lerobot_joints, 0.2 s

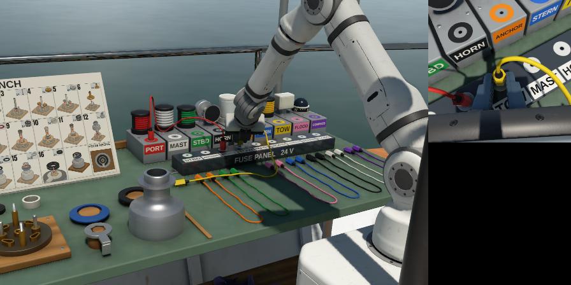R joints -6 38 106 -103 22 -53, 725 -15 920, 64 -30 -71, -43 -91 0, 16. Torso joints 497. Camera -517 771 1429, 82 -46 -34, -48 -88 3
{"j1.pos": -5.7, "j2.pos": 38.5, "j3.pos": 105.9, "j4.pos": -102.8, "j5.pos": 21.8, "j6.pos": -53.3, "grip.pos": 15, "t1.pos": 497.5}

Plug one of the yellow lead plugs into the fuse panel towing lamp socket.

{"j1.pos": -5.6, "j2.pos": 39.6, "j3.pos": 105.5, "j4.pos": -103.2, "j5.pos": 21.6, "j6.pos": -52.8, "grip.pos": 0, "t1.pos": 497.4}
